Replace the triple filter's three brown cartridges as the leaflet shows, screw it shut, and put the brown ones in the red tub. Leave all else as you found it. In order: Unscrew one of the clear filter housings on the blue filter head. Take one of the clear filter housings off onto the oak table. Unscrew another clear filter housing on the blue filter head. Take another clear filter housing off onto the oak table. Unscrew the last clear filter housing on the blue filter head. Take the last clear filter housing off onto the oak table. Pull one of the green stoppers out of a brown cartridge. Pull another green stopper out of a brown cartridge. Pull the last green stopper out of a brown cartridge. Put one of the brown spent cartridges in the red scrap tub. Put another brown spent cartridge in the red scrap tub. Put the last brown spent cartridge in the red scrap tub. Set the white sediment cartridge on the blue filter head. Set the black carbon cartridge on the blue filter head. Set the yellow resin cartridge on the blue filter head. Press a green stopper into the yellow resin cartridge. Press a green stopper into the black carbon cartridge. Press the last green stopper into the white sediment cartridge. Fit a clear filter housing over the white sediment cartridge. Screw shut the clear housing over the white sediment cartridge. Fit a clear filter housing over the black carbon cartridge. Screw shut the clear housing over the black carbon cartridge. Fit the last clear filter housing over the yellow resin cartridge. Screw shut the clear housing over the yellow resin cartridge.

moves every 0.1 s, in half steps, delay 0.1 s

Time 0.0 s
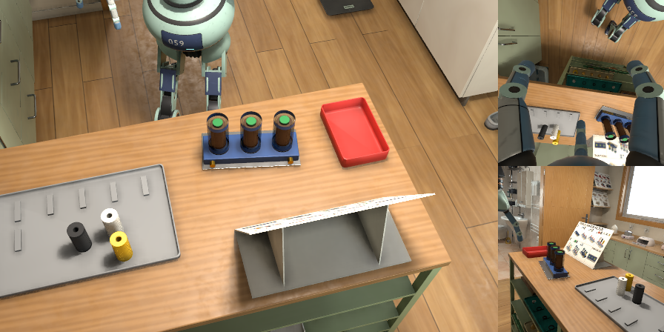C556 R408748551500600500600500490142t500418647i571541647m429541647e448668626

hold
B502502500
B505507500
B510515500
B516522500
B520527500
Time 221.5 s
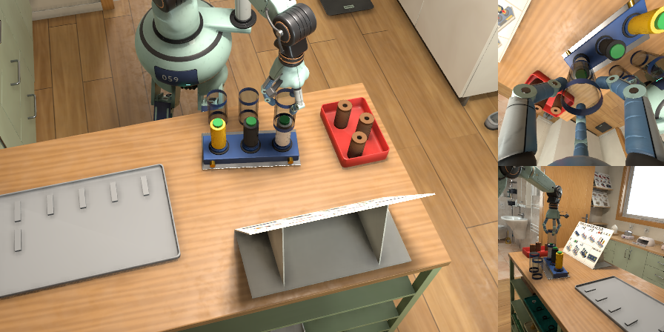C556 R529769481500600500451500587051t500468646i529517646m471517646e473684545

R500572500500496500500
R502560499500496500500
R500546500
R500532500
R500518500
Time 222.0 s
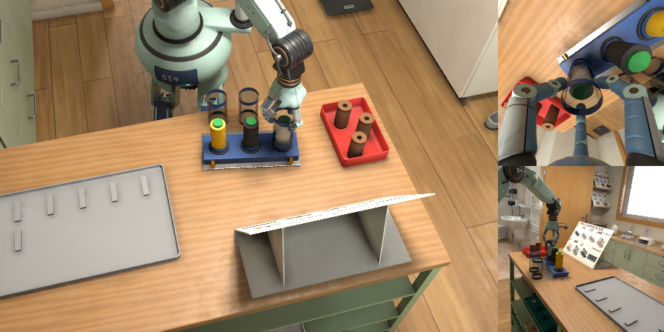C556 R529784481500600500449500586051t500468646i529517646m471517646e475688541

R500508500500510500500
R500502500500528500500
R498502501500566500500
R498502501500600500500t500522491i469484484m531484484
R498500501500616500500
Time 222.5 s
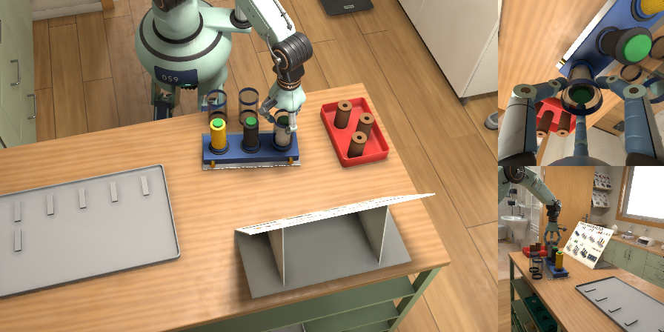C556 R529785481500600500492500600051t500468646i529517646m470517646e476688541

R499500503500620500500
R497500503500620500500
R497500503500620500500
R499500503500618500500
R499500503500620500500
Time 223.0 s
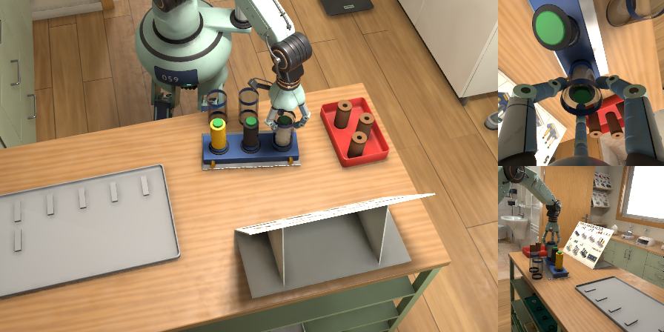C556 R528785481500600500586500551051t500468646i529517646m470517646e475688541

R499500503500620500500
R499500503500620500500
R499500504500620500500
R501500504500618500500
R501500502499620498500
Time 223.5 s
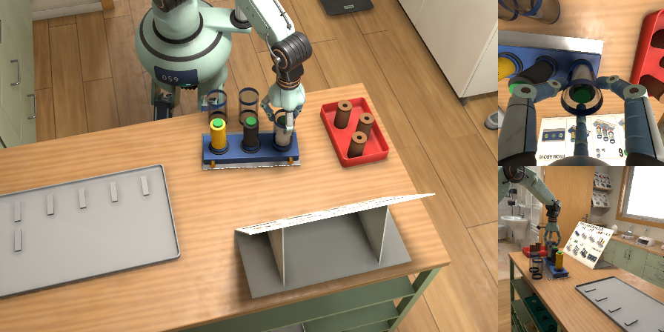C556 R528785482500600500583500445051t500468646i529517646m470517646e475687541

R501500502499620498500
R501500502500622500500
R501500502502620499500
R501500502502618499500
R501500502500620500500
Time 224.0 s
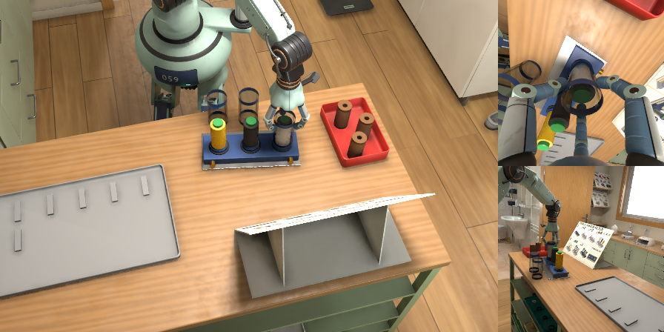C556 R529785482500600500486500401051t500468646i530517646m471518646e475688541

R502500499500618500500i468485484
R500500500499620498500
R500500500499620498500
R500500500500620500500
R500500500500618500500
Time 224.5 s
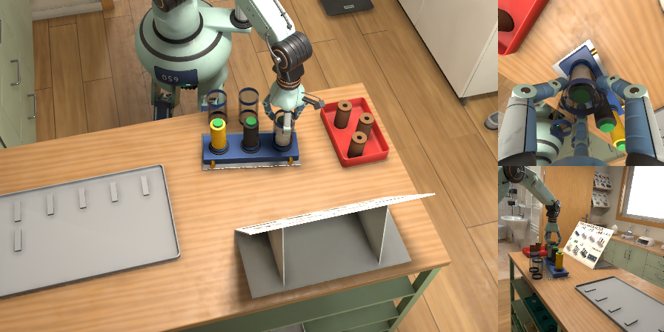C556 R529785482500600500405500470051t500468646i530517646m471518646e476688541

R499500498500618500500
R497498499500618500500
R498498501500612500500
R498500501499570498500i467486484
hold
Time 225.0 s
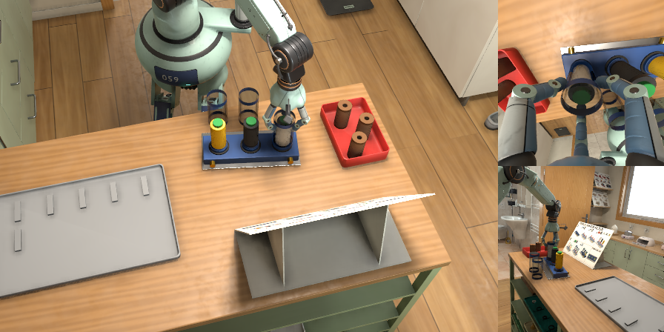C556 R529786481500600500420500561051t500468646i530517646m471517646e476688541

R498498501500504500500
hold
hold
R498498501500496500500t500517494i475489489m524487489
R498494501500494500500t500506499i491496498m509495498
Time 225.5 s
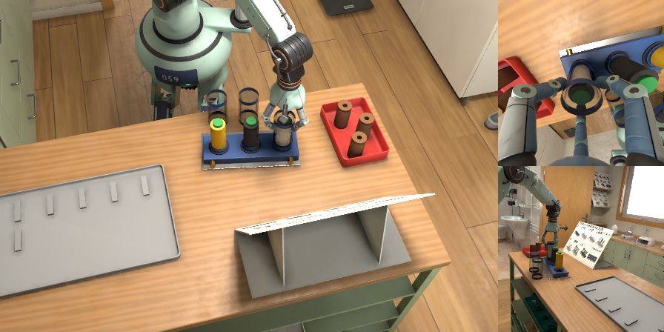C556 R529786481500600500421500562051t500468646i529517646m471517646e476688541

R499486503500486500500t500499500i501500500m499501500
R499480503500472500500t500497500i503501500m498502500
R499482503500436500500t500496499i504502499m497503499
R499490503500400500500i503502500
R500498500500384500500m498501500
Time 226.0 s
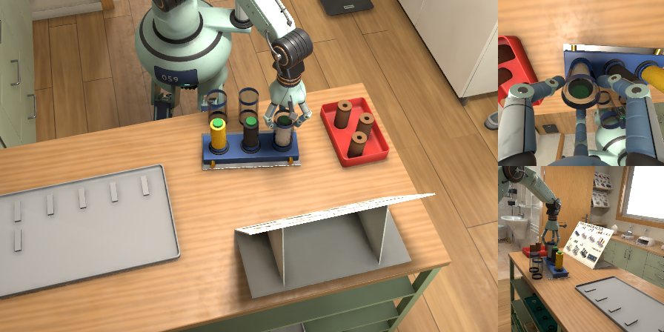C556 R529782482500600500402500520060t500463646i533519646m467519646e475687542

R500500500500382500500t500499500
R500500500500380500500t500499501
R500500500500380500500t500498501m499500501
R500500500500382500500
R500500500500382500500
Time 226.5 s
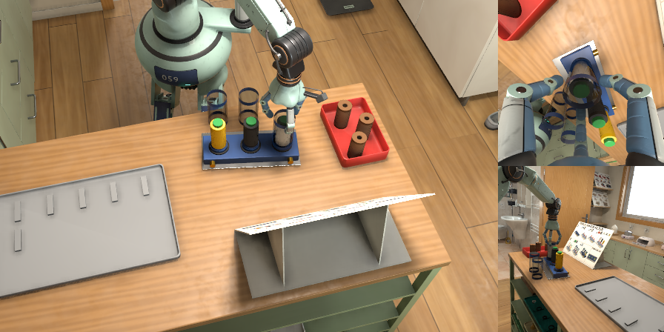C556 R529782482500600500440500420063t500461646i534520647m466520647e475687542

R500500500500382500500
R500500500500380500500
R500500500500380500500i501500500
R500500500500382500500
R500500500500382500500
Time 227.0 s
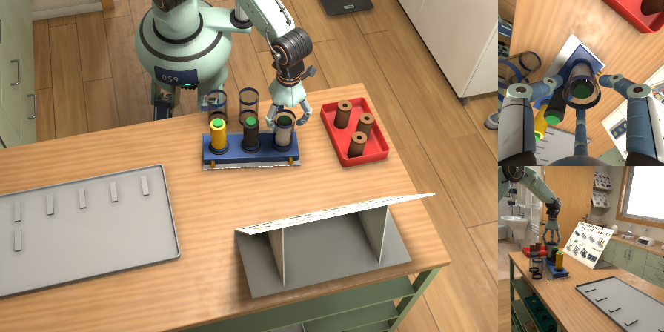C556 R529782482501600500545500411064t500460647i534520647m465520647e475687542

R500500500498382501500
R500500500498382501500
R500500500501382502500
R500500500501382502500
R500502500500380500500
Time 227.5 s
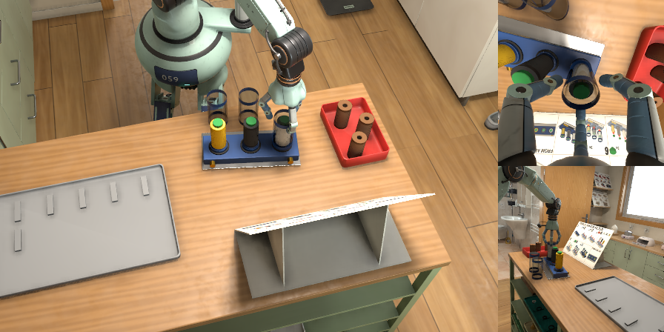C556 R529782482500600500600500502064t500460647i535520647m465520647e475687542

R500500500500382500500
R500500500500382500500
R500500500498380501500
R500500500498382501500
R500500500500382500500
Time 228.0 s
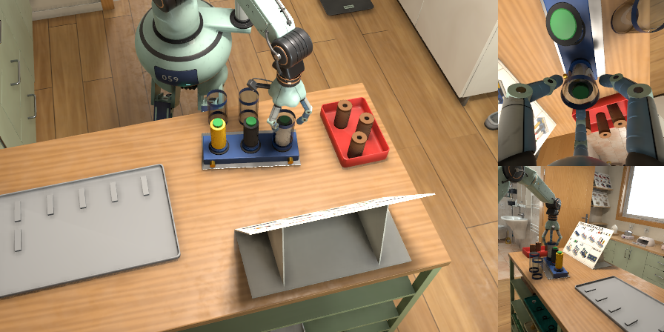C556 R529782482500600500542500591064t500460647i535520647m465520647e475687542

R500500500500382500500
R500500500500382500500
R500500500500390500500
R500500500500432500500
R500500500498474501500
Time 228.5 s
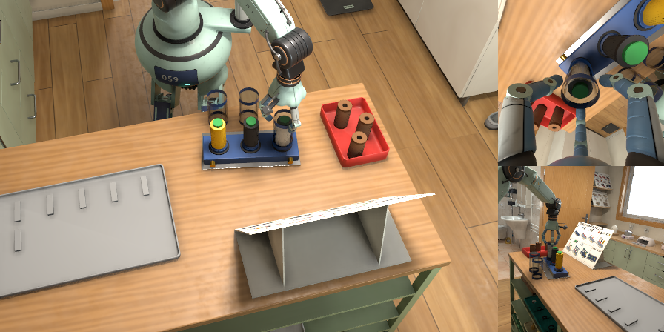C556 R529782482500600500450500587064t500460647i535520647m465520647e475687542

hold
R500500500500500500500
hold
hold
R500500500500502500500t500506500i495497500m506497500
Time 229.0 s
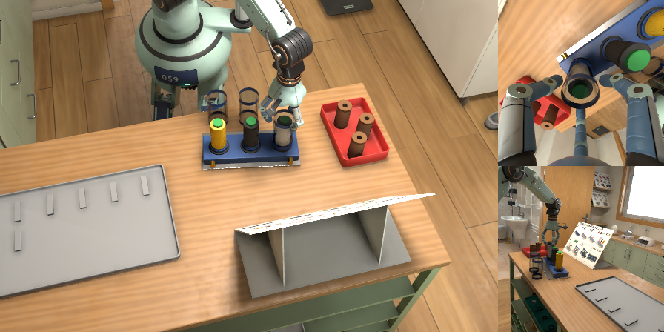C556 R529783482500600500448500586064t500460647i535520647m465520647e475687542

R500500500500506500500t500512500i490494500m511494500
R500500500500512500500t500512500i489494500m511494500
R500500500500526500500t500499500i493496500
R498500501500564500500t500509496i488494495m512492495
R498502501500600500500t500520492i476487489m523486488
